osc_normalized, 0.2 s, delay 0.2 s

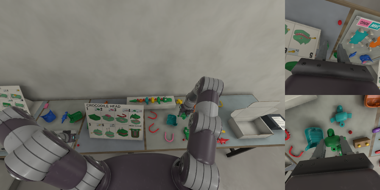R 479 -356 101, 1 -1 -100, -7 -100 1, 47. L 321 459 119, 41 2 -91, -4 100 1, 33. Base. Head -2 49. Camera 20 -3 898, 65 -3 -76, -4 -100 0

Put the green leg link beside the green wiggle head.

[-0.127, 0.005, -0.028, 0.012, -0.005, 0.008, 0.22, 0.251, 0.035, -0.039, -0.003, -0.008, -0.232, 0.30, 0.000, 0.000, 0.000, 0.000, 0.000]
